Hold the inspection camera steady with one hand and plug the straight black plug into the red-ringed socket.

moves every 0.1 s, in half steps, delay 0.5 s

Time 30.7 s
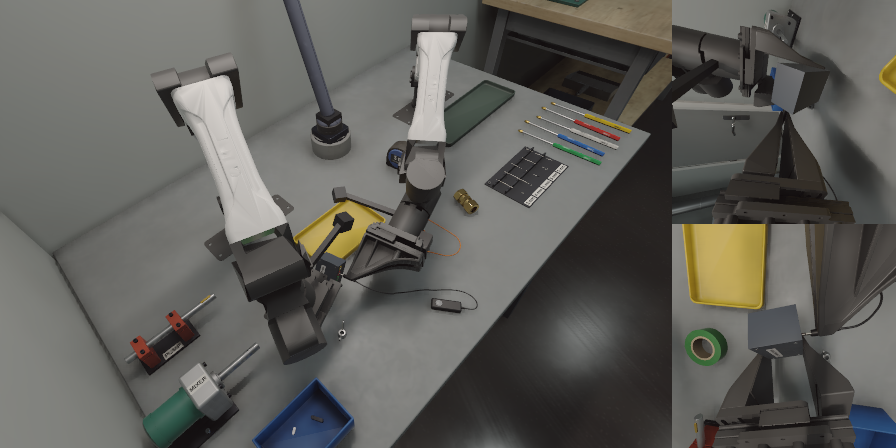C551 R487646336513593533588505452039 L496634332448527419511596525005

R588478420473520460500 L341474627507566515500
R566484440480516471500 L356474612505558512500
R536488466489508483500 L403476575501538508500
R511490491496502494500 L451476535500516506500
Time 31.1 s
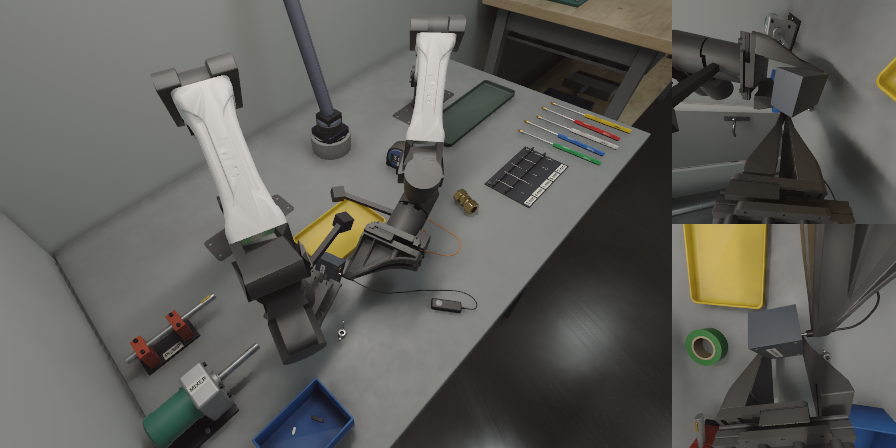C551 R488646335514594533588504452039 L494633333446526420511596524005

R498490502500498498500 L496482504498498502500
R491490507502496502500 L531488480498484498500
R502500498498500500500 L498500500500500500500
hold
hold
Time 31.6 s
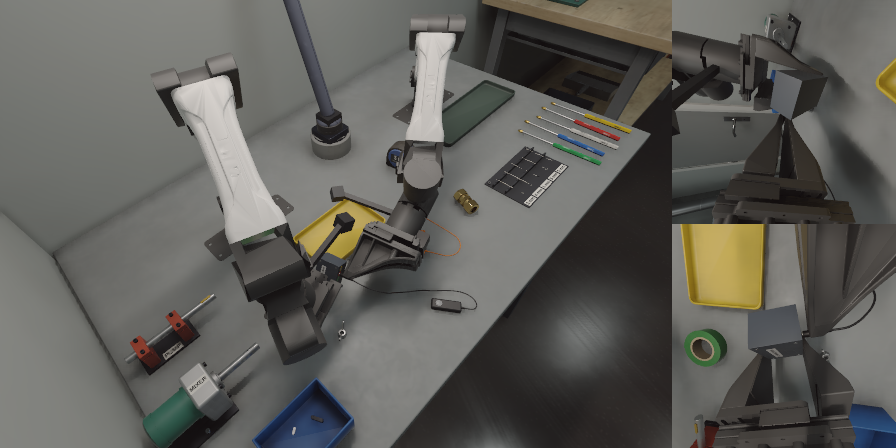C551 R488646335514593533587504451039 L494634333447526420511596524005

hold
hold
R519496481493506491500 L443490540502524506500
R539492463485510483500 L397484573501544508500
